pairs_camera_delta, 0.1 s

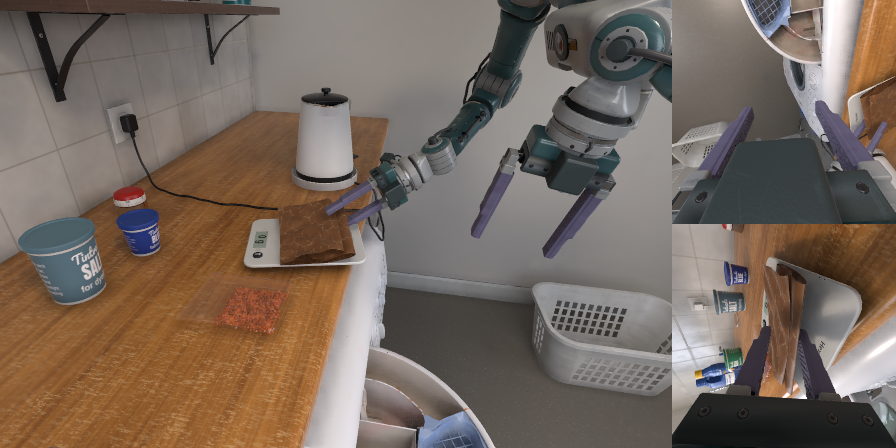R 1 -13 727, -86 51 5, 46 71 53, 33. L 225 17 471, -14 74 66, -96 -28 11, 80. Camera 1322, 2 -87 -49

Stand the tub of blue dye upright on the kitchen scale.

R: position x=+6 y=-2 z=-4 rotation rx=+2.3 ry=+3.9 rz=-7.8 grip=+25 | L: position x=+0 y=+0 z=+0
